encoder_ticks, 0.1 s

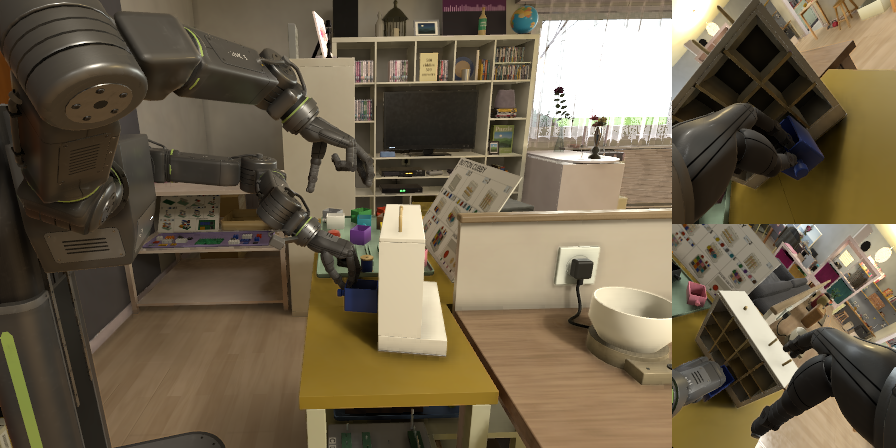R joints 152 55 -130 122 86 -67 66, 485 -230 1082, 8 -2 -100, 99 -7 8, 81, tips 13 -11 103, 20 89 104, 5 90 105, -8 34 56, -18 32 50. L joints 83 0 -95 92 33 -70 78, 509 -180 868, 21 -9 -97, -88 42 -23, 0, tips 12 -34 104, 20 -45 105, 5 -45 106, -8 -35 47, -18 -35 43. Torso joints 628. Base. Camera 304 -877 1200, 25 93 -27, 96 -26 -2
3780,2677,566,3433,3027,1282,2798,81,13,-11,103,20,89,104,5,90,105,-8,34,56,-18,32,50,2991,2046,967,3092,2429,1255,2937,0,12,-34,104,20,-45,105,5,-45,106,-8,-35,47,-18,-35,43,628,0,0,2048

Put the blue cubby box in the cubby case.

3780,2678,565,3434,3026,1282,2799,81,13,-10,103,20,89,104,5,90,105,-9,34,56,-17,32,50,2992,2043,964,3072,2427,1273,2922,0,14,-47,99,18,-38,102,4,-38,102,-8,-35,48,-18,-35,42,629,0,0,2048
